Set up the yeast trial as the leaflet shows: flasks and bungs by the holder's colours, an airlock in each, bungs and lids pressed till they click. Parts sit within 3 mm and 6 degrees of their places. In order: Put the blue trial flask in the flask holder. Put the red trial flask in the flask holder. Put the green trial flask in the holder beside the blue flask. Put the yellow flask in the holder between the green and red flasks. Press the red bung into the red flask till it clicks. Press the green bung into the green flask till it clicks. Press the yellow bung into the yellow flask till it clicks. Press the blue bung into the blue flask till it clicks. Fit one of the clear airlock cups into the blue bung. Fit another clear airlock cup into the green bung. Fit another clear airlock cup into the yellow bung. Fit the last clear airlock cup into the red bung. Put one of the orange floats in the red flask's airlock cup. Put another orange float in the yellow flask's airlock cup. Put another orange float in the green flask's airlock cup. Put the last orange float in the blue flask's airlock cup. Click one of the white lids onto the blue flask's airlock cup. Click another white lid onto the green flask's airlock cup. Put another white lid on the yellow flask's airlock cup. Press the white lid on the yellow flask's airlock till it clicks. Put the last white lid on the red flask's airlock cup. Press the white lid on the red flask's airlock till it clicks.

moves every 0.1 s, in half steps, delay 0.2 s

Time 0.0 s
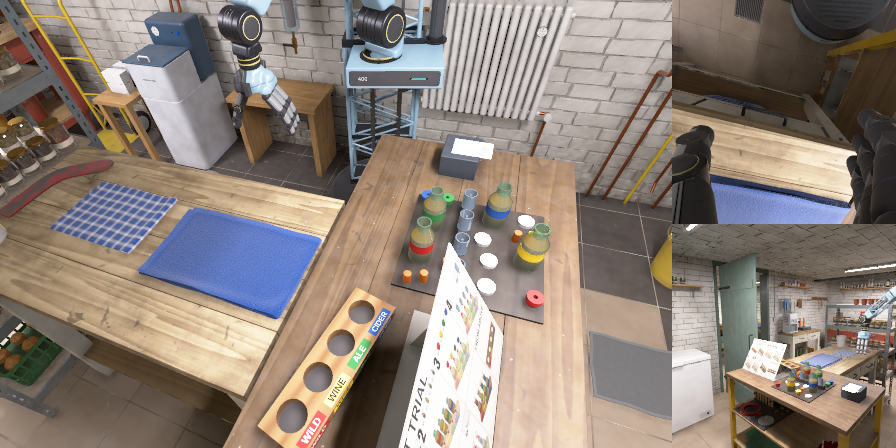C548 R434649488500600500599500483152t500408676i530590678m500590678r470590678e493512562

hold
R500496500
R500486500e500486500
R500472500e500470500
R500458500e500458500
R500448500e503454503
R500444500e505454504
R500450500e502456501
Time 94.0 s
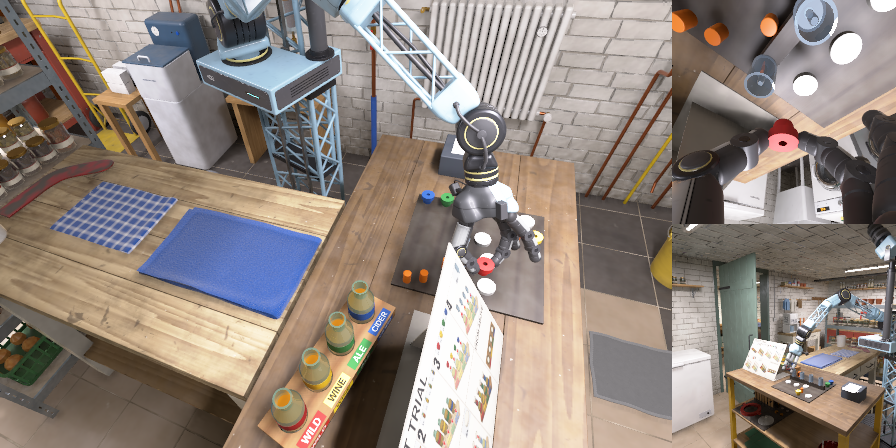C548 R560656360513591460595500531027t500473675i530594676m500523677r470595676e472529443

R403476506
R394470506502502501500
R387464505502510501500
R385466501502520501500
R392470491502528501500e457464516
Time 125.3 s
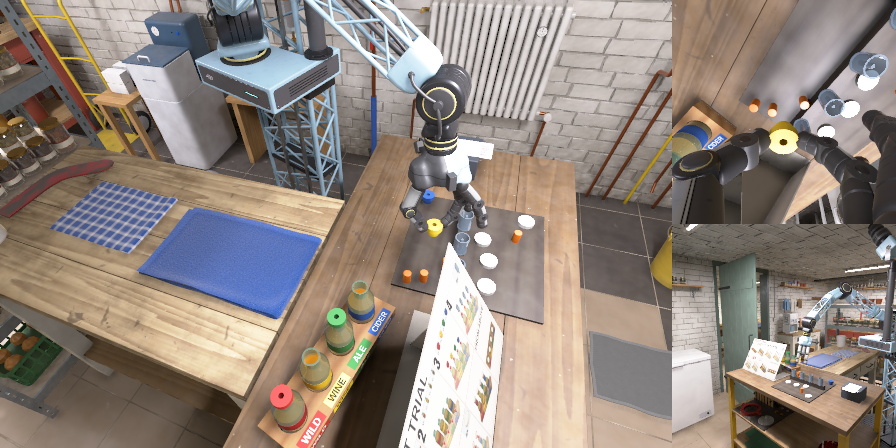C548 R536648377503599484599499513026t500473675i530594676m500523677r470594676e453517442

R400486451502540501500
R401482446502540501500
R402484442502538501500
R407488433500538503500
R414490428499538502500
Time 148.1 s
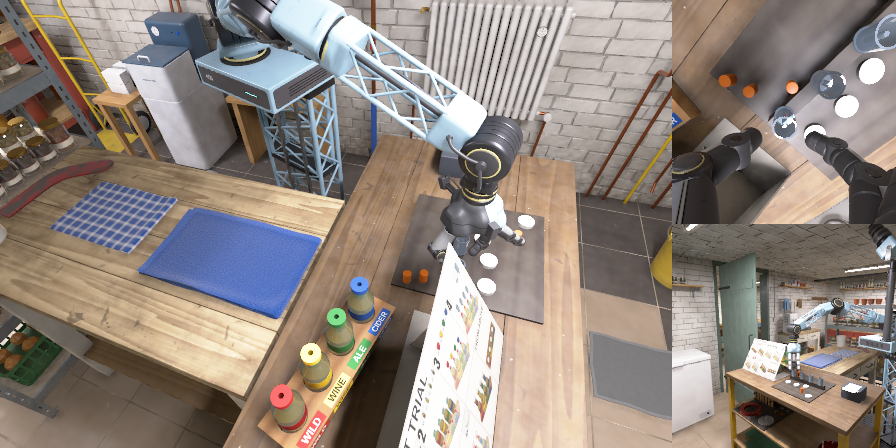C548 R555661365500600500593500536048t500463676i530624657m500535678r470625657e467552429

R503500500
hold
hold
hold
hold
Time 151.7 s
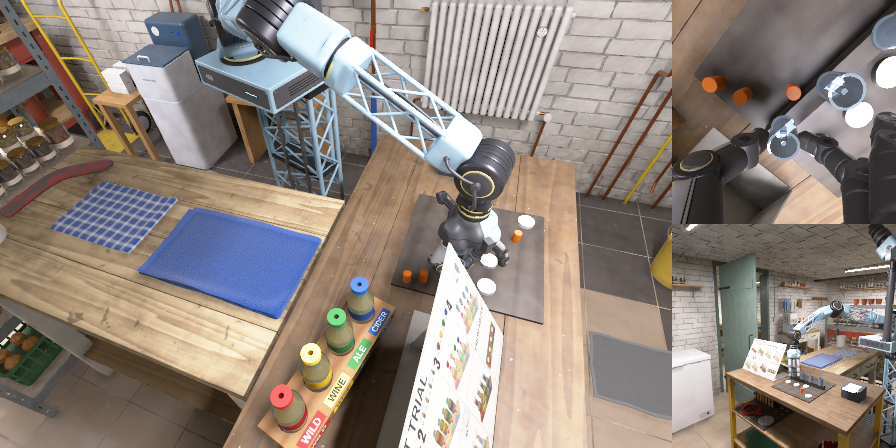C548 R555672365500600500593500536028t500473675i530605672m500524677r470597675e469558428

hold
R499490502
R499474502
R494454498
R487440497
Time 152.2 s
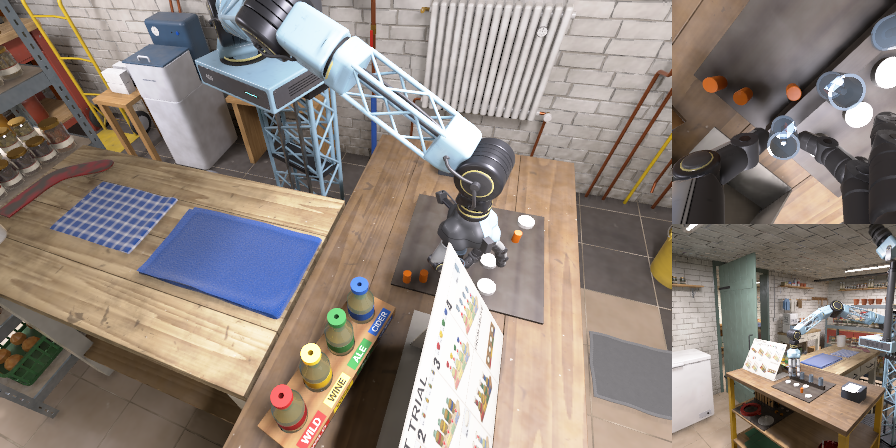C548 R555671365500600500593500536028t500473675i530605672m500524677r470594676e468556428

R467432495
R443428496
R423428494
R413432499e424434503
R408440502e421438506
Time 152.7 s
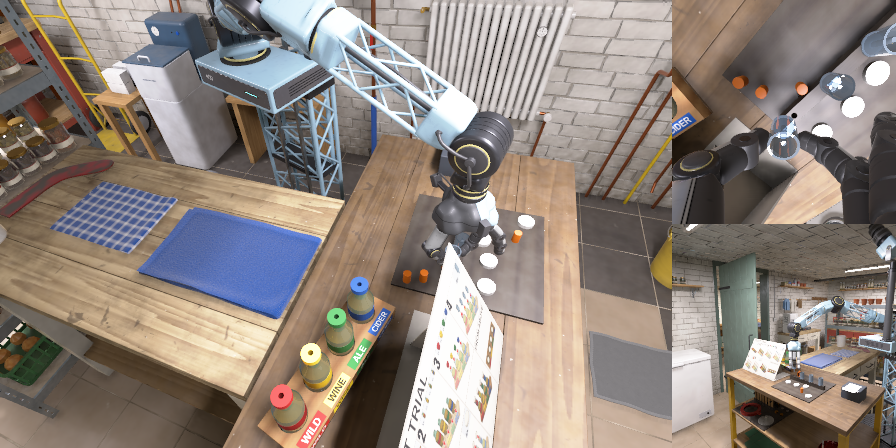C548 R547655364501600499593500536028t500473675i530605672m500524678r470594676e458542429

R404448501e420440510
R400454496502502501500e424448511
R400458485
R403464469
R411466450502502501500
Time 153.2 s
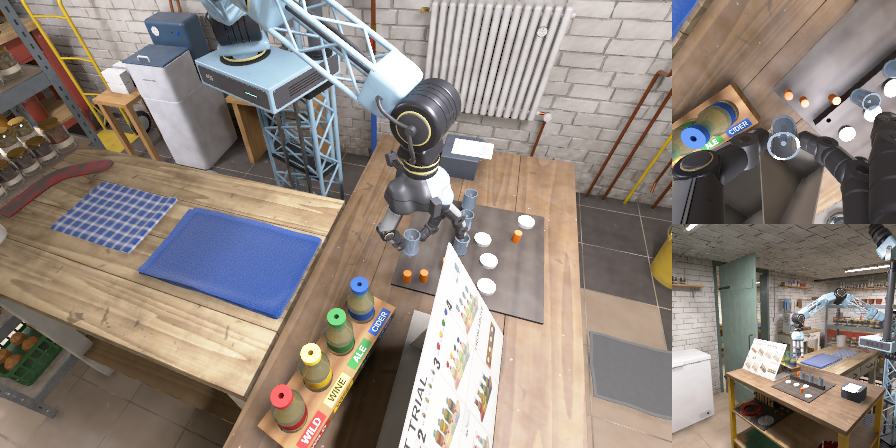C548 R523641363500600499593500536028t500473675i530605672m500524678r470594676e438527432

R425466437
R437468432
R454476440
R470492458500502500500
R487500478
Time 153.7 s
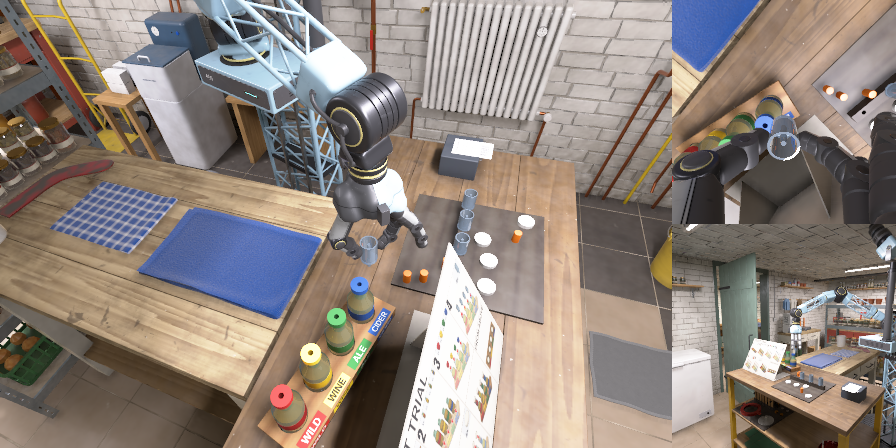C548 R503632349500600500594500535028t500473675i530605672m500524678r470594676e429528430

hold
hold
hold
R499512502
R497524500
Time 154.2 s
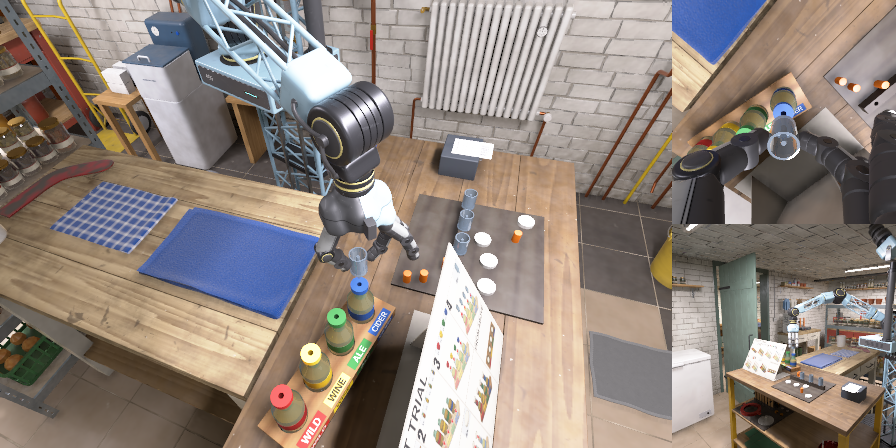C548 R500632344500600500594500534028t500473675i530605672m500524678r470594676e428529429

R499528502
R500522500
R502518501
R499518502
R499522502
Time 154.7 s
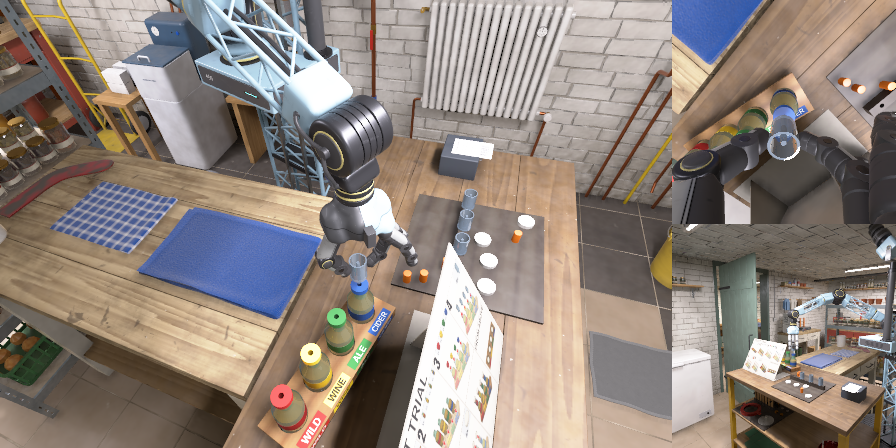C548 R500638344500600500594500534028t500473675i530605672m500524678r470594676e429532428

R499524502
R500526500
R500522500
R498514499
hold
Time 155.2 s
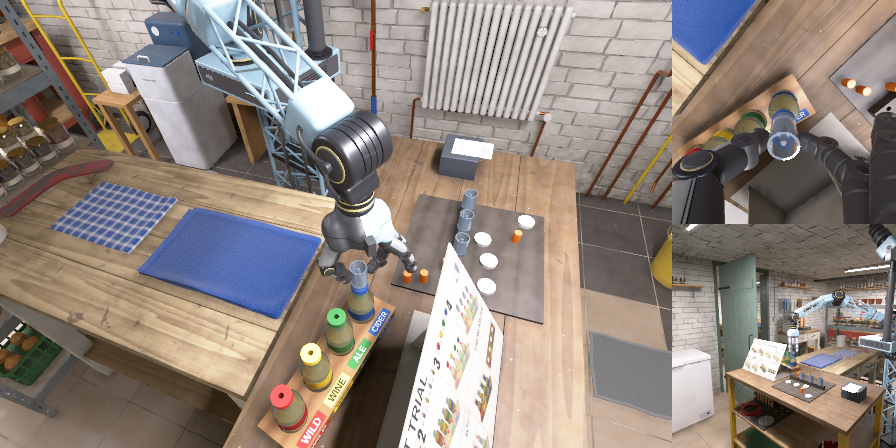C548 R500644344500600500594500534028t500473675i530605672m500524678r470594676e429534426

hold
R499500502
Rt500510497i500502499m500484495
Rt500503499i500501500m500495499
Rt500499500m500501500
hold
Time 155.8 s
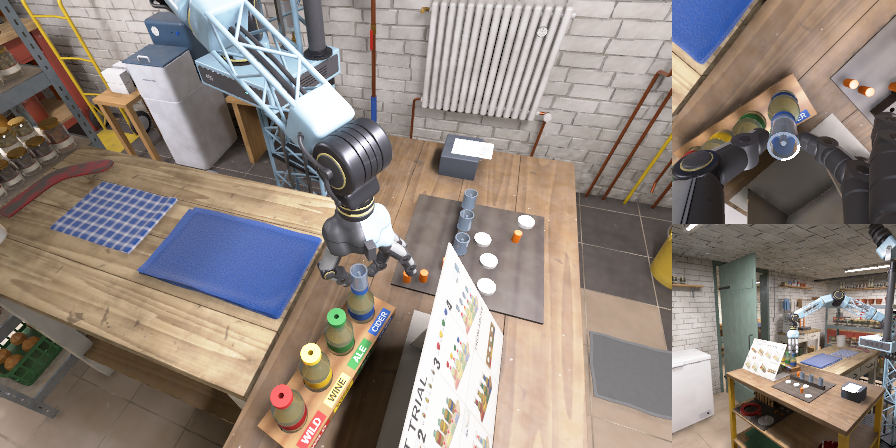C548 R500645344500600500594500534031t500472676i530606672m500526678r470594676e429534426

Rt500499500
Rt500499500m500501500
Rt500497500m500502500
Rt500492500i500507495m500508500r500510495
Rr500519489
Rt500496500i500513490m500505500r500520489
Ri500511492r500519487
Rr500512491
Ri500513489r500509493
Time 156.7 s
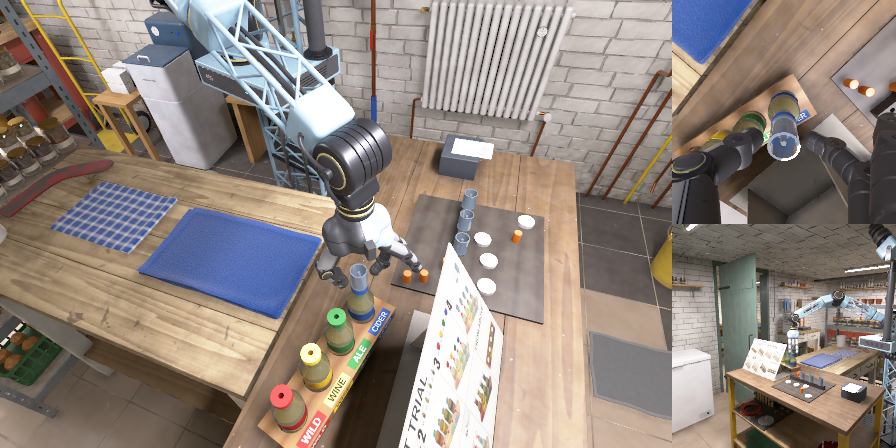C548 R500645344500600500594500534046t500464676i530610669m500533678r470613666e429534426

Ri500509492
Ri500505496
Ri500505496r500501499
hold
R500496500t500499500m500502500
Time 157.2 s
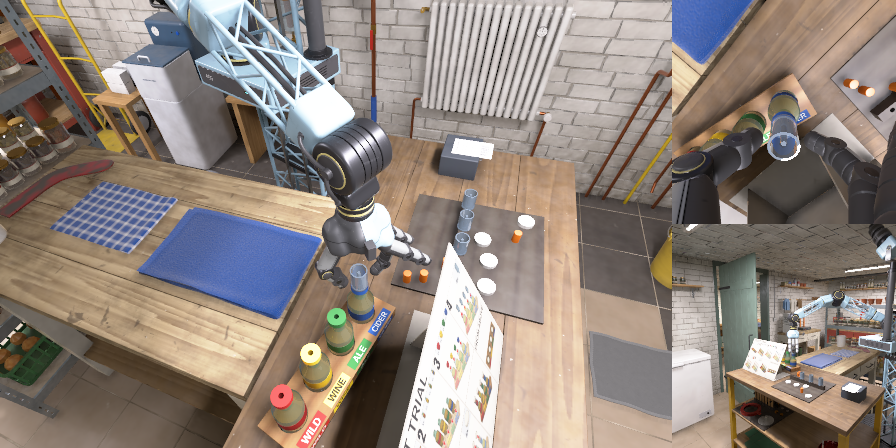C548 R500645344500600500594500534046t500464676i530621660m500533678r470624657e429534426

R500480500
R499460502
R500440503500508500500t500499500e495476512
R503428505500516500500e500470516
R511414512500528500500e508458525
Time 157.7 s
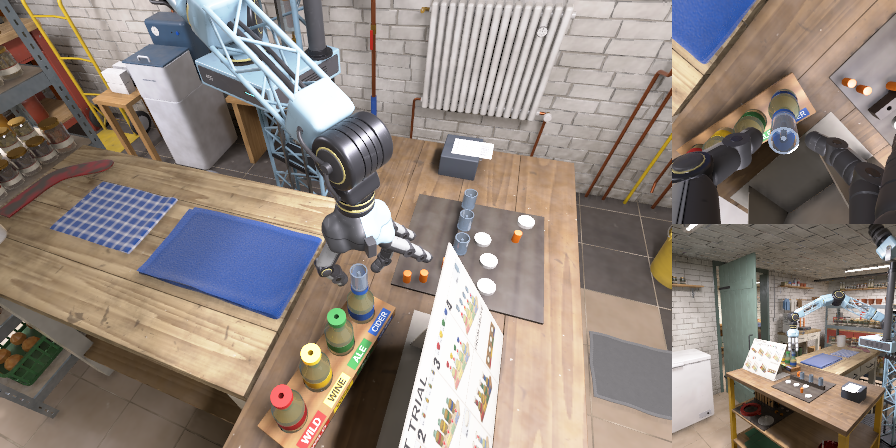C548 R500640344500600500594500534048t500464676i530623659m500535678r470625657e429531428

R522408524502536501500e515452532
R534412540502538501500
R543426551502540501500
R557444560500540500500
R564460566500540500500
